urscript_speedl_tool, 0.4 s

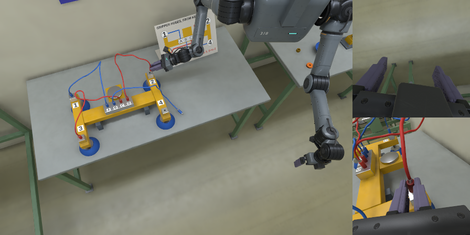R -130 1139 879, -91 40 -11, -12 0 99, 14. L 672 1156 297, 0 100 0, -100 0 -1, 94. Base. Camera 1335, 1 90 43, 100 -1 0

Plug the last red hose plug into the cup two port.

speedl(in_tool([-0.010, 0.004, 0.032, 0.00, 0.02, 0.00]), a=5) # right
rq_move(255) # right
speedl(in_tool([0.000, 0.000, 0.000, 0.00, 0.00, 0.00]), a=5) # left
rq_move(0) # left
set_base([0.000, 0.000, 0.000])
